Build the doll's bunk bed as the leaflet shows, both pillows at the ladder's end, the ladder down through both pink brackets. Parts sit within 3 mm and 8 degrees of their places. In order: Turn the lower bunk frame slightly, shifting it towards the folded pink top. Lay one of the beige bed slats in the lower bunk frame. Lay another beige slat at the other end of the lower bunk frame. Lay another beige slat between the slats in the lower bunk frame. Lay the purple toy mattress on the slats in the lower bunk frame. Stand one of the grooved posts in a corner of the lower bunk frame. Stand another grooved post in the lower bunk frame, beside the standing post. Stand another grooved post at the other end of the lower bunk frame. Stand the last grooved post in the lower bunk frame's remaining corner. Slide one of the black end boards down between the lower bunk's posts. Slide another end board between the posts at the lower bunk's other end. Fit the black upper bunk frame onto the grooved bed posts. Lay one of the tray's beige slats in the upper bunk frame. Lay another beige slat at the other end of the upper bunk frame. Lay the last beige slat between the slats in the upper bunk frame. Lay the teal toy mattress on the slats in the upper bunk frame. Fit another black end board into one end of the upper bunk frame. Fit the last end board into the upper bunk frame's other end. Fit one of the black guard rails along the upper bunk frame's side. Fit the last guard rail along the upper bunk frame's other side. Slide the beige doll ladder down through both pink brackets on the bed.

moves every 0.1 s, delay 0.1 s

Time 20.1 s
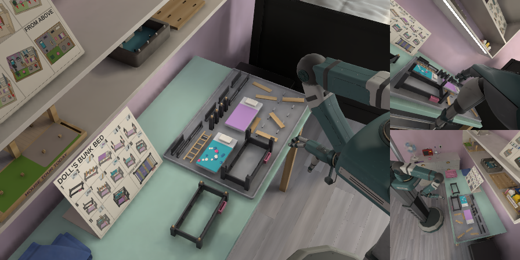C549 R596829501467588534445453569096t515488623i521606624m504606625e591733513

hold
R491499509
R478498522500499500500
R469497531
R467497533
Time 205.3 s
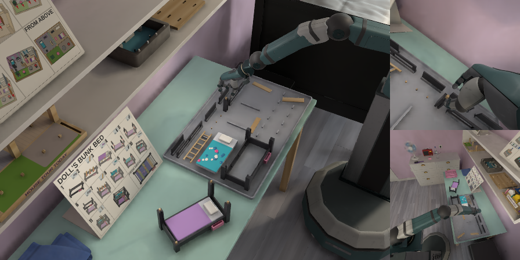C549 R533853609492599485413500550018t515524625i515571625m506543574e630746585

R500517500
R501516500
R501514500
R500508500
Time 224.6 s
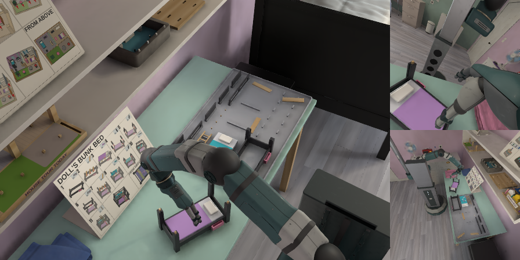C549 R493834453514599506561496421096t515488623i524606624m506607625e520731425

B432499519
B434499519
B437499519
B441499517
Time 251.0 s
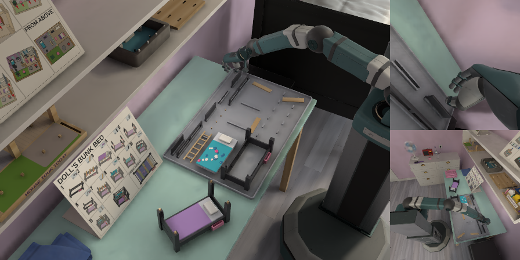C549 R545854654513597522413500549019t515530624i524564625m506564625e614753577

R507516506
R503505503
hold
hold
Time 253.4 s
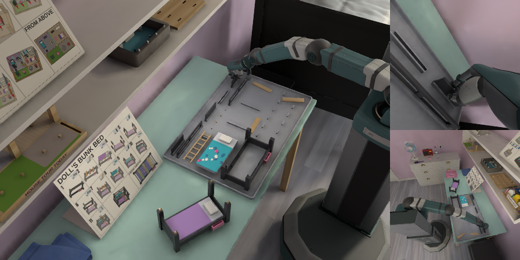C549 R548869657513597522414500551003t515537625i524555626m507556625e615768578

Rt502521491i498490496m499491496
R500498500m499491496
R500493500i497489496
R500486500m499491495
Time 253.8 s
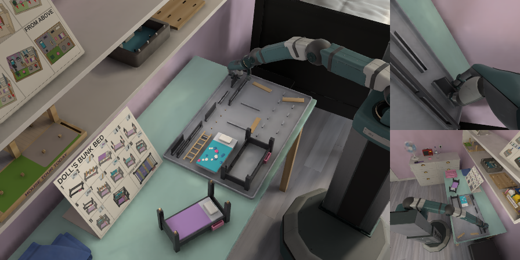C549 R548869657513597522414500551000t515540624i524554626m506555625e615766578

R500477499
R500469500
R500463500
R500458500
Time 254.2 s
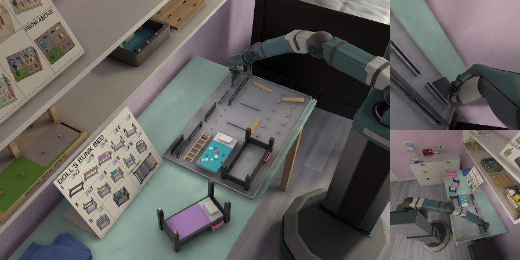C549 R548858657513597523414500551000t515540624i524554626m506555625e615754578

R500456500
R501456500
R501456500
R500459500
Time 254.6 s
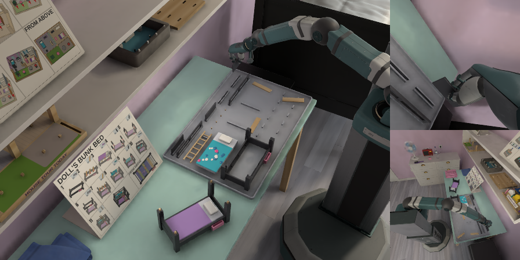C549 R548839657513597523414500551000t515540624i524554626m506555625e616738576

R500474500
R500491500
hold
hold
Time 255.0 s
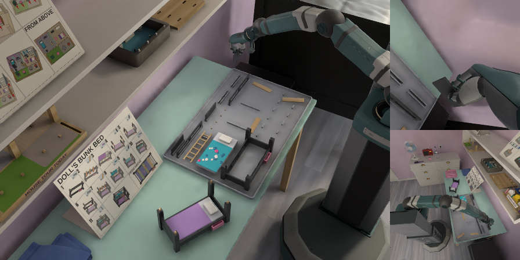C549 R548830657513597522414500551000t515540624i524554626m506555625e617734575

B499500501
B490500506
B475500516
B462499526
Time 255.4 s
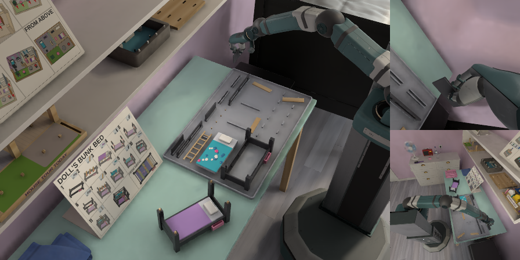C549 R547830657513596523413500550000t515540624i524554626m506555625e619734578

R502500502 B456499531
B458499528
B468499521
B485500510
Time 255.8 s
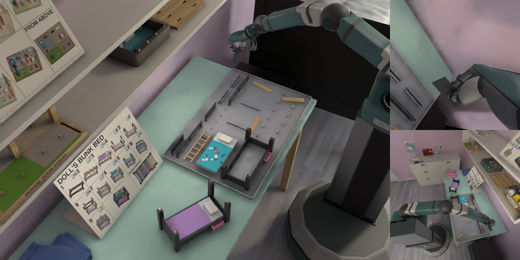C549 R548830660511597523409500542000t515540624i524554626m506555625e625734586

hold
R499499498
R500500500
hold
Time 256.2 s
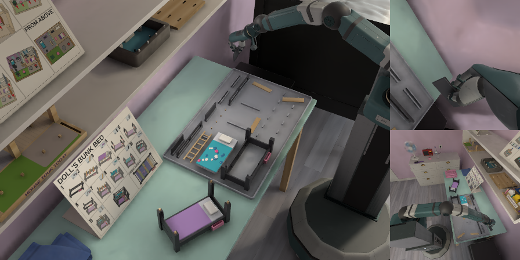C549 R547830660511597524409500542000t515540624i524554626m506555625e625734587

hold
hold
hold
hold
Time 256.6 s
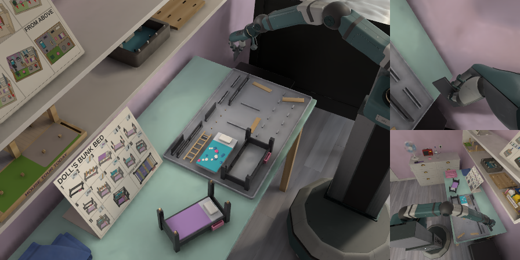C549 R548830661511597524409500542000t515540624i524554626m506555625e625734587

hold
R487500482500497500500
R474500464500494501500
R469499456500492501500
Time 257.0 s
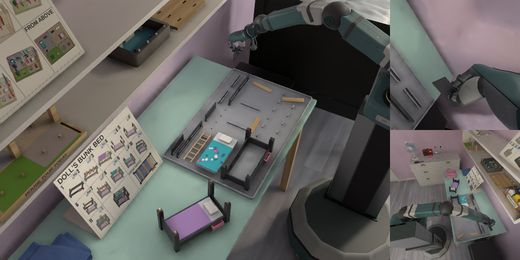C549 R544830656510597524408500539000t515540624i524554626m506555625e623733584

R470500455500492501500
R472500455500493501500t502519492i498489495m500492496
R473500453500493501500
R474500452500492500500
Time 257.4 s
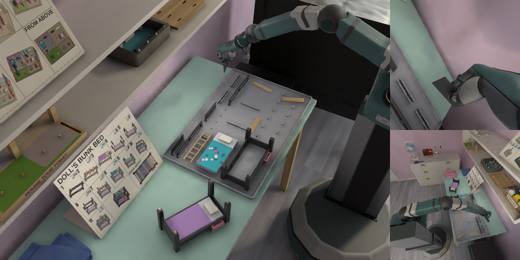C549 R531830637506597525404498528000t515540624i524554625m506555625e617731576

R476500451500492500500
R478500451499493501500
R479500450499493501500
R480500449500492501500
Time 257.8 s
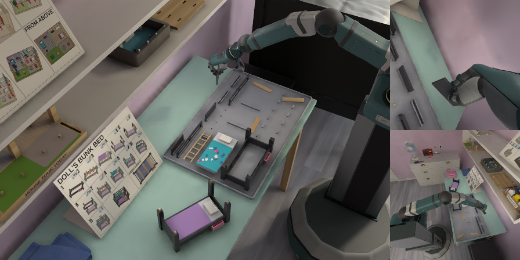C549 R521830616502597525402498517000t515540624i525553625m506555625e613729567

R482500449500492501500
R483499449499493501500
R485500448499493500500
R487500447499492500500
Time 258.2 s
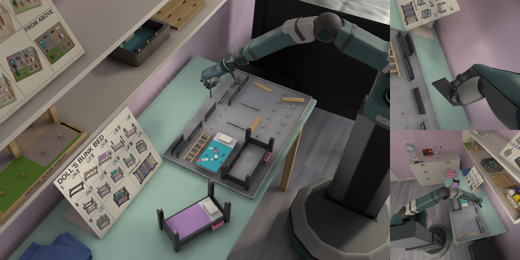C549 R513830595498597525400497506000t515540624i525553625m506555625e609727557

R489500447500492501500
R491500446500492501500
R492499446499493501500
R493500446499493500500
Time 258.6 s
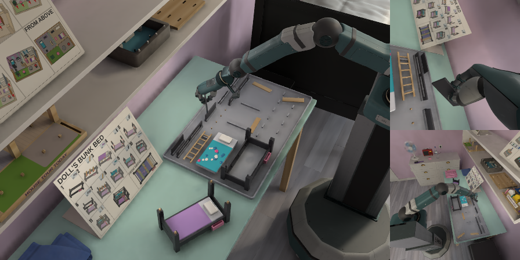C549 R508830572494597524400496494000t515540624i525553625m506555625e607725548

R495500446499492500500
R497500446500492501500
R499500446499492501500
R501500445499492500500
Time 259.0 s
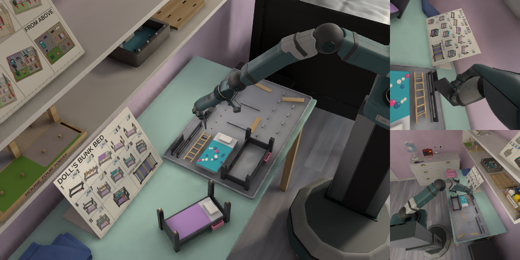C549 R505830550491597523402495482000t515540624i525553625m506555625e606724538

R502500445499492500500
R504500446499492501500
R505500446499492501500
R507499446499492500500
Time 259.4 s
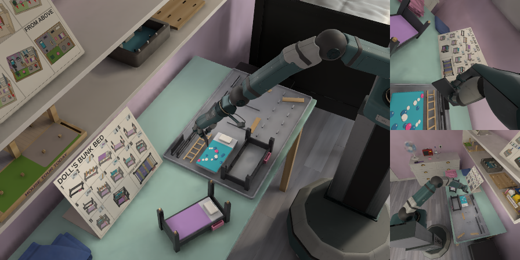C549 R506830527487597520405494471000t515540624i525553625m506555625e607723528

R509500447499492500500
R511500447499492501500
R513500447499492501500
R515500448499492500500
